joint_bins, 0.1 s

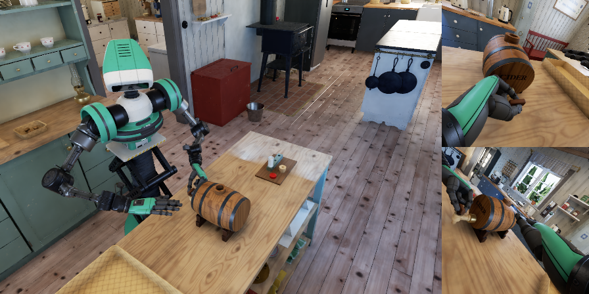R joints 20 58 -11 101 102 -46 -45, 545 -263 952, 33 35 -88, 61 63 48, 28, tips 55 104 74, 27 141 100, 5 153 102, -18 145 97, -40 123 85. L joints 24 29 -43 116 20 -48 84, 482 -47 900, 10 -80 -59, -99 -15 3, 0, tips 15 -37 124, 16 -59 125, 6 -45 63, -10 -43 56, -22 -42 50. Torso joints 260. Base. Camera 1286 -674 1809, -58 60 -55, 74 67 -4

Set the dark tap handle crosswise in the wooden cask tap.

128 128 128 128 128 128 128 75 128 128 128 128 128 128 128 128 128 128 128 128 128 128 128 127 128 128 127 128 130 128 0 128 128 128 128 128 128 128 128 128 128 128 128 128 128 128 128 128 128 128
